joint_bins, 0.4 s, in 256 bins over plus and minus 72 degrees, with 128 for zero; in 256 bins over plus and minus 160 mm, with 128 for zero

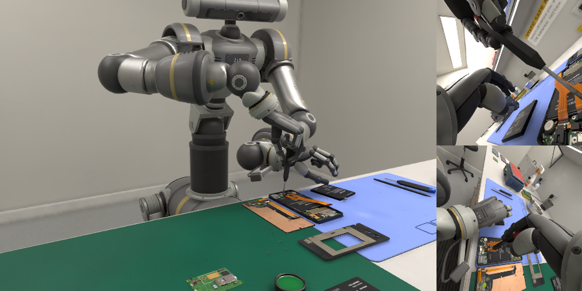R joints 101 50 -81 97 91 -52 -16, 679 -135 99, 0 3 -100, 52 85 3, 1, tips 14 33 104, 21 47 106, 4 46 104, -8 36 47, -19 35 43. L joints 70 -4 -78 70 -48 -105 86, 706 -29 47, 63 53 -57, -52 -26 -81, 19, tips 13 -24 104, 20 -55 105, 6 -55 105, -8 -34 56, -18 -32 50. Torso joints 164. Camera 1250 -619 298, -86 46 -23, 48 88 0

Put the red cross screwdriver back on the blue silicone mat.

128 128 128 129 125 129 133 1 128 128 128 128 127 128 128 128 128 128 128 128 128 128 128 128 128 128 128 128 128 128 60 128 128 128 128 128 128 128 128 128 128 128 128 128 128 128 128
